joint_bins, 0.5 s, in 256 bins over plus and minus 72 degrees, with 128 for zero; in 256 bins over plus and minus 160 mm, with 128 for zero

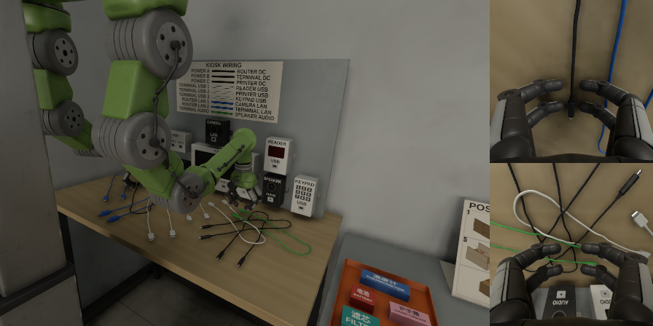R joints 1 -16 42 85 134 128 43, 473 -201 933, 14 0 -99, 0 100 0, 26, tips 18 -21 131, 18 21 131, -18 21 131, -18 -21 131. L joints 28 2 41 47 146 104 74, 492 418 849, 4 4 -100, -70 72 0, 21, tips 19 18 131, 18 -19 131, -18 -19 131, -18 19 131. Torso joints 820. Base. Camera -247 -581 1336, 85 46 -28, 49 -87 6

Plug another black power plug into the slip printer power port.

128 128 128 128 128 128 128 52 128 128 128 128 128 128 128 128 128 128 128 128 128 129 127 128 128 127 128 25 128 125 128 128 132 128 128 132 128 128 124 128 128 128 128 128
